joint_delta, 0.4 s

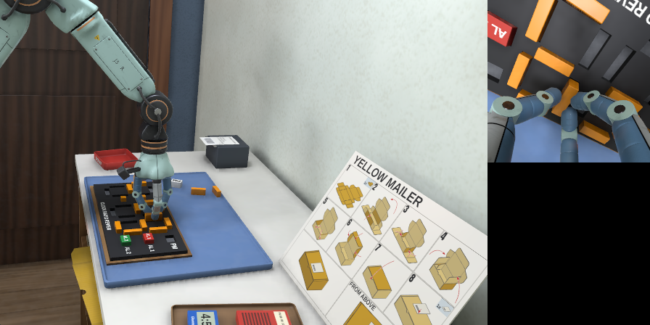R joints -3 17 113 -8 39 -92, 428 8 897, 3 -7 -100, -19 98 -8, 11, tips 0 -17 147, 8 6 146, -11 7 146. Torso joints 227. Base. Camera 417 -1121 1463, 18 92 -35, 98 -15 10

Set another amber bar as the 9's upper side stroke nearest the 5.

R500510503498487502489t500507497i500495499m499497500 B500500500
